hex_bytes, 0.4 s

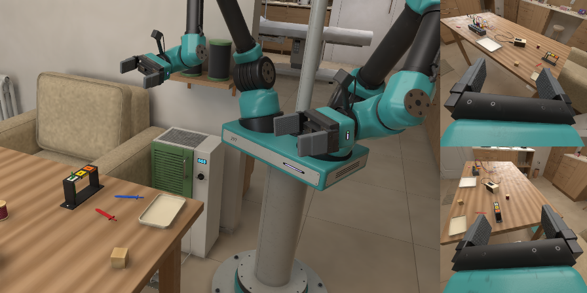R -236 291 1105, -62 12 -77, -77 -25 58, 94. L 150 266 639, -95 14 -27, -27 6 96, 94. Camera 561, 3 42 91, 100 -6 0

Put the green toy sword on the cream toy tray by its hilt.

8008008008008008000007D28798AA7C9803808000
